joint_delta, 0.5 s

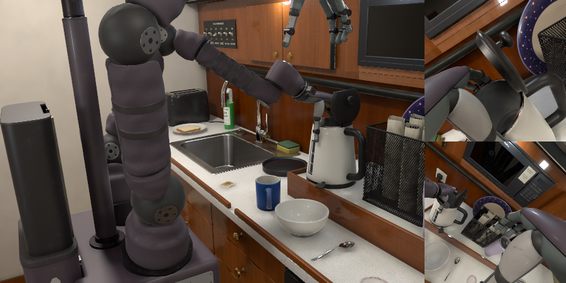R joints 2 -13 30 88 -26 78 22, 434 -227 469, 0 0 -100, 100 0 0, 114, tips 15 -24 137, 21 109 141, 4 109 141, -13 110 136, -28 111 118. L joints -28 28 -6 107 -91 23 99, 696 -2 169, 23 -14 -96, -97 -3 -23, 114, tips 17 23 138, 21 -110 140, 3 -110 140, -13 -106 136, -27 -102 123. Torso joints 525. Camera -158 -970 526, 40 87 -29, 90 -43 -6

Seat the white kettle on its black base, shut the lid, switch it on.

R500499500501500500500500 L496491512490547514451489t494483503i500525503m500515501r501505501l499496498
